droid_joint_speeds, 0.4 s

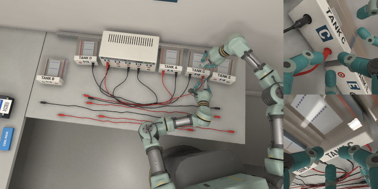R joints 93 23 -96 47 142 -92 -125, 674 -164 125, 6 37 -93, -99 12 -1, 26, tips 0 -21 147, 18 11 147, -18 10 147. L joints 63 6 -86 101 28 -88 -78, 580 -144 77, 82 -36 -44, 41 -16 90, 25, tips 0 21 147, 18 -10 147, -18 -10 147. Torso joints 311. Base. Camera 301 273 1242, 24 -6 -97, -23 -97 0

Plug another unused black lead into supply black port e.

[0.06, 0.22, 0.03, 0.76, -0.37, 0.42, -0.12, 0.82, 0.000, 0.000, 0.000, 0.000, 0.000, 0.000, 0.000, 0.000, 0.000, 0.15, 0.34, 0.28, 0.13, 0.83, 0.10, -0.02, 0.82, 0.000, 0.000, 0.000, 0.000, 0.000, 0.000, 0.000, 0.000, 0.000, -0.004, 0.000, 0.000, 0.000]
